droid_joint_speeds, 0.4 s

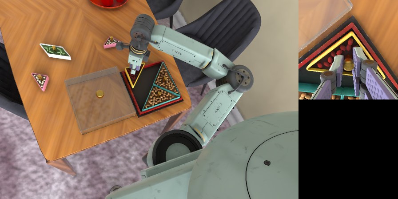R joints 67 94 -80 121 -81 97 -2, 631 -41 832, 0 0 -100, 84 -54 0, 13. Torso joints 580. Base. Camera 236 164 1544, 30 -29 -91, -31 -93 19

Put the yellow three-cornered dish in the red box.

[0.01, -0.06, -0.10, 0.03, -0.10, -0.06, 0.00, 1.00, 0.000, 0.000, 0.000, 0.000]
